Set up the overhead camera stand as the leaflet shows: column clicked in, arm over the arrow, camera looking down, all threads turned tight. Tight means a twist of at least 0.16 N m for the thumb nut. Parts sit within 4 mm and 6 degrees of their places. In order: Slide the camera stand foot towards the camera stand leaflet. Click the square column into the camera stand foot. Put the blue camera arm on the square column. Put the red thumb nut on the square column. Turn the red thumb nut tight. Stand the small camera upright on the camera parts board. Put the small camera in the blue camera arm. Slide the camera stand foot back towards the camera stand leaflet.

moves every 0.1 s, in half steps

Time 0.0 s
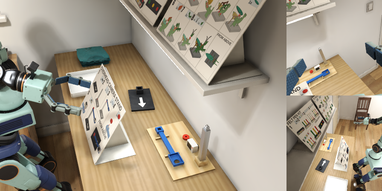C536 R456643443596526495496498400138e353573508

hold
B500498498
B500492491
B500485483
B499478475
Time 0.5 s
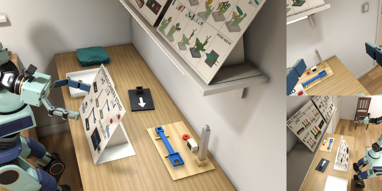C536 R456643436596526492492498400138e355573505

B499473470
B498469466
B498468463
B498468463
B499470466
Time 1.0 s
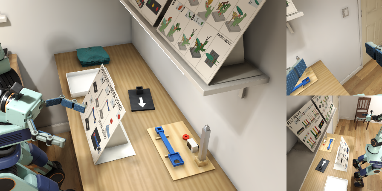C536 R453643407594526479479498402138e362573490

B499473470
B499479476
B500485483
B500493491
hold
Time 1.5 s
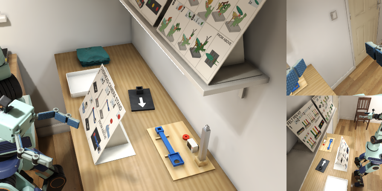C536 R451643393593526473472498404138e366573480

hold
hold
hold
hold
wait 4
R503502505497496504460e488500498
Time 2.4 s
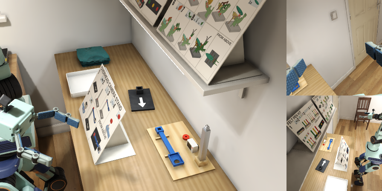C536 R450643393593526473473498404138e366573480

R510504512492492509460
R520508526485486514460
R525514535480480521460
R531516542476472524460
R537518547471468526461
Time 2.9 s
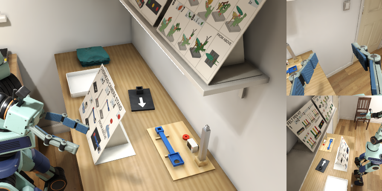C536 R457646402591538485493477403080e363573481

R538520551469466525500
R537520555470464523500
R537520555470462521500
R541524558470460519500
R540526562469460517500
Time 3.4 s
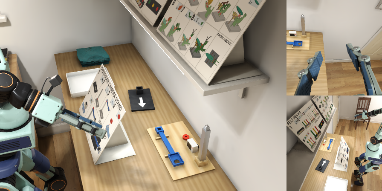C536 R468653417584555502533453418063e365573480

R539528566467458515500
R541528570465456512500
R544532573466454510500
R544536576464454508500
R545538583462454506500
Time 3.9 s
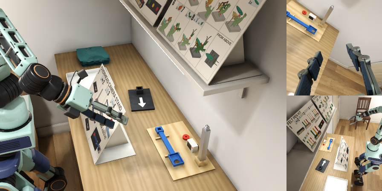C536 R480662437573566515566436459063e371573478

R544540589461456501500
R543544591462456500500
R541544590462456498500
R541542594464454498500
R538542596466454498500
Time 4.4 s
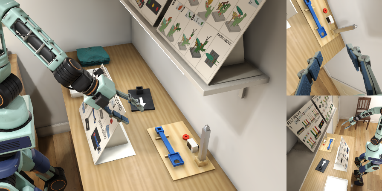C536 R492673462566572520571431515063e378574478

R537540594470452499500
R534538597472450499500
R533538601476448498500
R531536601480448499500
R530534598482448499500e559516498
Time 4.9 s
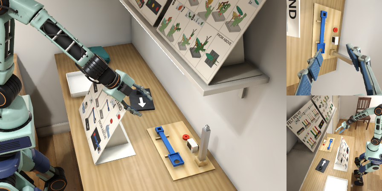C536 R501684489554578531552440561063e392576479

R526532600484448497500
R524532599489446496500
R521532601490446496500
R519534601491446494500
R515536602489446492500
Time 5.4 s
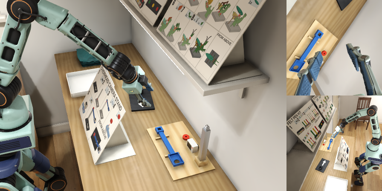C536 R507693517538581545510448585063e410583480

R513536604490446490500
R508538605490446488500
R505540602490448486500
R503540602491448484500
R501542602491448482500
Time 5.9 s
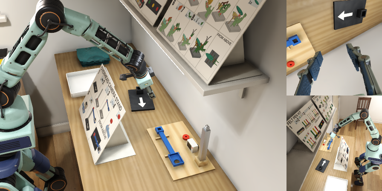C536 R509704546522583552461459582063e425593487

R497544601489448482500
R495544603489446482500
R491542600489446482500
R487542597487446482500
R481542596487444482500
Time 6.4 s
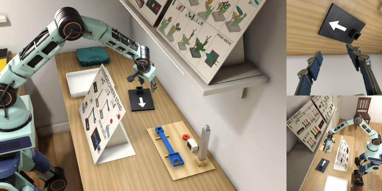C536 R507716573509586550419478554063e437606500

R478542592485444481500
R477540587485446483500
R476536583485448483500
R472538582486446485500
R472540580486446487500
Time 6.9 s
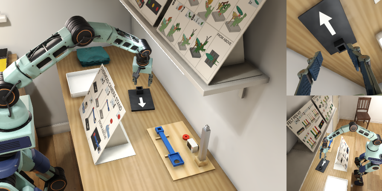C536 R500727597498592539400496506063e440620518

R478550571490458490500
R484558558493470493500
R490548535499484496500
R497532518
R501514506
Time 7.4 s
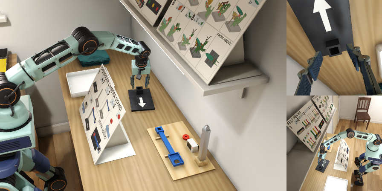C536 R497739608496594534401500487063e441636530

R500504502500500500500
hold
hold
R501506504
R500514510
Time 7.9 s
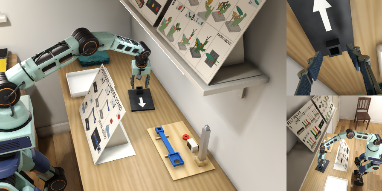C536 R497740609495594534401500486063e441637530

R499530516
R499540520
R499540518
R500530512
R501520508
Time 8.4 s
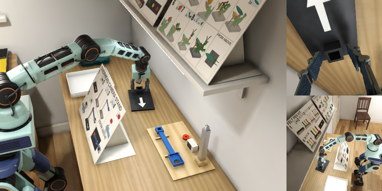C536 R496749613495594534401500486063e442647534

R499514506
R499508504
hold
R500500500
R500500500500500500460
R500500500500500500460
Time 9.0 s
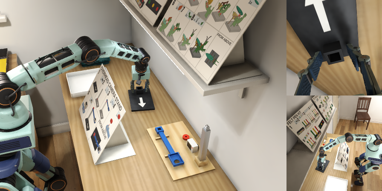C536 R496750614495594534401500487063e442649535

R500500500500500500460
R500500500500500500460
R500500500502500500460
R500500500500500500490
R500500500500500500490
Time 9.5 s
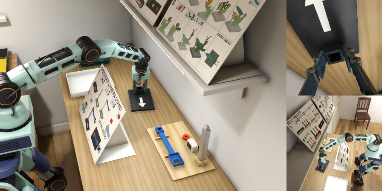C536 R496750614495594534401500487039e442649535

R500500500500500500490
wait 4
R498500500500498500500
R494500501500496500500
R487500502500492500500
R479500505500486500500
R468498507500476502500
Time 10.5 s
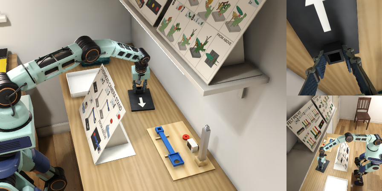C536 R495750614495594534401500484039e442648535

R464498508500472502500
R458498507502470502500
R454498508502466502500
R450498508502464502500
R450498506502464500500
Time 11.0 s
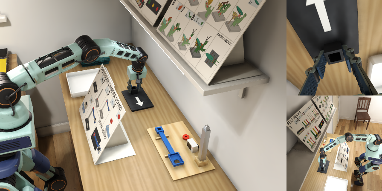C536 R487750615487594531407500463039e441647535

R445498503502460500500
R439496502502458502500
R441496498501458504500e492496509
R442496496501460504500e494496509
R444496493502462502500
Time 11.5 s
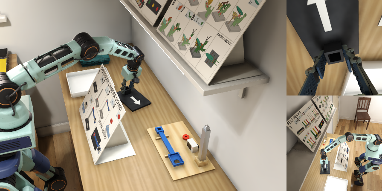C536 R477750613479594527422500438040e440644535

R445496491502460502500
R455496490502464502500
R457496491502468502500
R463496492501472504500
R470496495501478504500
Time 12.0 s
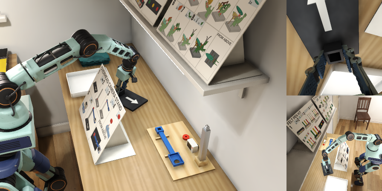C536 R468750611474594522437501422040e440641535

R478496496502482502500
R482496499502486502500
hold
hold
hold
R487496504502488502500
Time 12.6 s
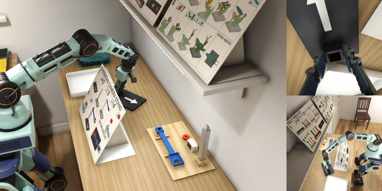C536 R466750609472594520443500418040e440641534

R483496503500486502500
R481498505502486502500
R479498505502486502500
hold
R483498507502490502523
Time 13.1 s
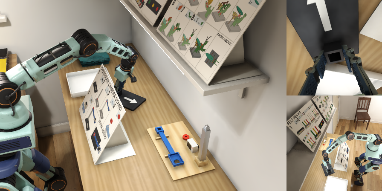C536 R465750609472594519446500416040e440641535

hold
R487498506
hold
hold
hold
hold
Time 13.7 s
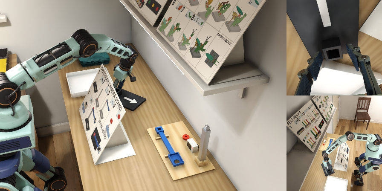C536 R463750610470594518449500414063e439641535

hold
R503488496
R509474493500500500493
R521452485501500496500
R533438473501502492500
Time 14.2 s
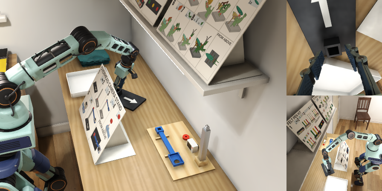C536 R466742608472594519449502414056e440637533

R551440452505506483500
R564450434507510473500
R570456423507514469500
R568460422507516471500
R567462418502522474500
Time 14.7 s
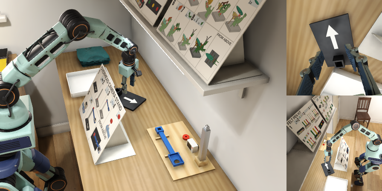C536 R483730589499596526441521422056e436614518

R565464414500530478500
R560466413497536483500
R556470408494542487500
R552470408495546491500
R552472408497550491500
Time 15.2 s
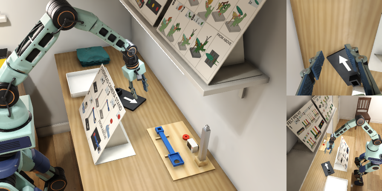C536 R499721563521596520419529448056e428601510

R553474406501550494500
R550474407507546495500e485480481
R551476401511544498500
R551476405514542498500
R551480403518542501500
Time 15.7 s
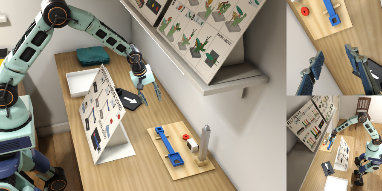C536 R513714537532593518406534490056e426596502

R551480403520540503500
R551482405520538503500
R551486403519540505500
R551490403519542505500
R551494401518542503500
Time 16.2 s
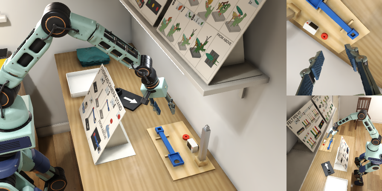C536 R527710511536591522409528532056e430597486

R551496401518546503500
R553494406520552503500
R551492413520556501500
R550492419522558502500
R549490427524558500500
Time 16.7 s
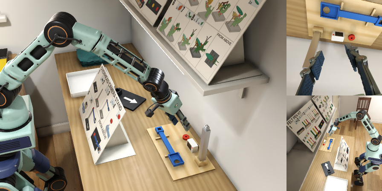C536 R541708486544588520437514577056e435601478

R548494435522556500500
R552506448520548499500
R551524464518538499500
R538532480510522500500
R521524495502508498500
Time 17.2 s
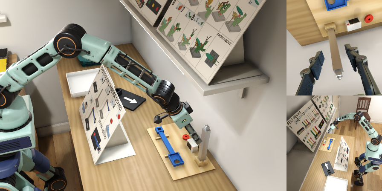C536 R553712476549585518467500594056e442610475

R510512504
hold
hold
hold
hold
R504510501
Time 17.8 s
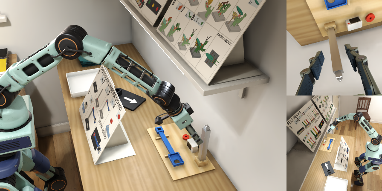C536 R554713476550585517467500595056e443611475

R510522500500500498500
R520538503e520530501
R527548507502500498500e528544505
R532558512e532554503
R534558512
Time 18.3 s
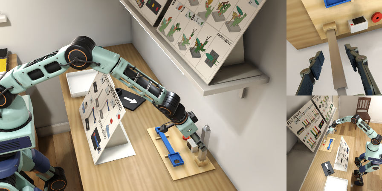C536 R561726478551584518467499595056e449621476

R529548511
R521536508
R514524502
R510516502
R506508501
